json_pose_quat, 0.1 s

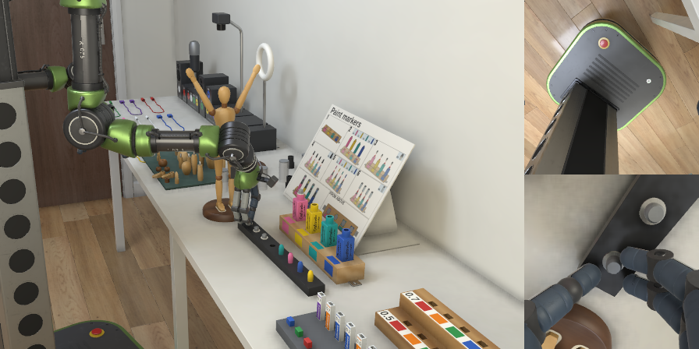R 380 -389 37, 0 0 -100, -89 -45 0, 15, tips 0 -17 146, 12 15 146, -12 15 147. L 235 160 101, 0 0 -100, 57 -82 0, 126, tips 0 75 145, 12 -74 147, -12 -74 147. Base. Camera -507 -1597 697, 57 74 -34, 79 -61 1
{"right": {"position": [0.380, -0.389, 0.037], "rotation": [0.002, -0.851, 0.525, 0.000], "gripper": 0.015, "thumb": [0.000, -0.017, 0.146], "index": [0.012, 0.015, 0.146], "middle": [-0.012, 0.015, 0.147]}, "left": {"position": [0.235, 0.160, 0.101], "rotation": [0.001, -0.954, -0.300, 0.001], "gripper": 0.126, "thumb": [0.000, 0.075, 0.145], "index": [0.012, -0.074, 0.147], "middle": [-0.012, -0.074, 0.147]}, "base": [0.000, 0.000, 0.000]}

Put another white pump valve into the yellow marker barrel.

{"right": {"position": [0.379, -0.389, 0.037], "rotation": [-0.003, -0.851, 0.525, 0.000], "gripper": 0.006, "thumb": [0.000, -0.012, 0.146], "index": [0.012, 0.011, 0.146], "middle": [-0.012, 0.011, 0.147]}, "left": {"position": [0.235, 0.160, 0.102]}}
